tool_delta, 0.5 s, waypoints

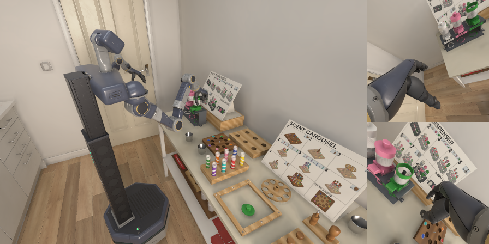R 101 558 1205, 0 100 0, 77 0 63, 21, tips 15 22 124, 15 72 126, 7 44 74, -10 40 66, -21 39 59. L -388 478 1445, 0 100 0, -79 0 -62, 96, tips 15 12 123, 21 -106 124, 4 -106 125, -13 -107 122, -28 -104 102. Base. Camera 803, -2 51 86, 100 4 0

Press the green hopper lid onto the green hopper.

R324416538500500525501t500500500i500500500m500500500r500500500l499500500 L500500500500500500500 B500500500
